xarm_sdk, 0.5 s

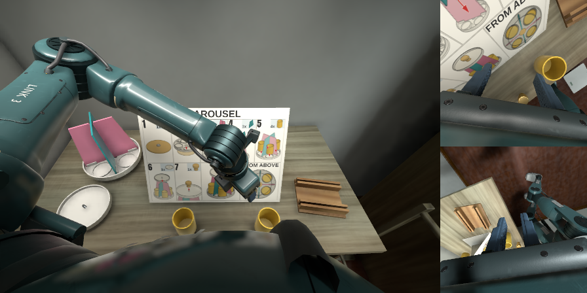R 317 -377 241, -7 24 -97, -97 -25 1, 25. L 365 60 136, 24 -14 -96, -52 -85 0, 74. Base. Head 19 48. Camera 104 26 582, 63 22 -74, 33 -95 0
right.set_servo_cartesian([316.8, -376.8, 240.7, 179.7, 14.7, -75.5])
right.set_gripper_position(195)
left.set_servo_cartesian([365.4, 60.1, 136.0, -179.7, -15.9, -31.7])
left.set_gripper_position(571)
base.move(0.0, 0.0, 0.0)
head.move(19.0, 48.0)

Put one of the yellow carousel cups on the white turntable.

right.set_servo_cartesian([316.7, -376.8, 241.2, 179.7, 14.8, -75.5])
left.set_servo_cartesian([334.9, -26.8, 106.4, -180.1, -14.3, -47.6])
base.move(0.2, 0.1, 0.0)
head.move(19.1, 48.0)
